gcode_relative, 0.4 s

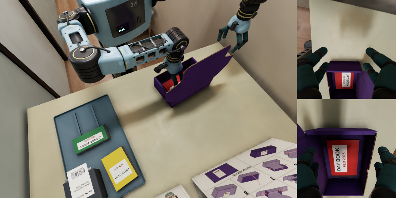R 424 17 115, 0 1 -100, -100 8 0, 112, tips 19 -69 129, 19 70 129, -19 70 129, -19 -69 129. L 473 342 179, 0 0 -100, 100 -7 0, 76, tips 19 46 131, 19 -46 132, -19 -46 131, -19 46 131. Base. Camera 716 -313 706, -40 26 -88, 60 80 -3

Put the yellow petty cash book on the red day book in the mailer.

T1 G91 G1 X-6.2 Y-90.1 Z10.5
T2 G91 G1 X0.6 Y0.7 Z0.1 A0.0 B0.0 C0.0 S80.2
T2 M100 (thumb) 0.0 12.3 -0.2
T2 M100 (index) 0.0 -18.9 -0.4
T2 M100 (middle) 0.0 -16.7 0.5
T2 M100 (ring) 0.0 18.8 -0.5
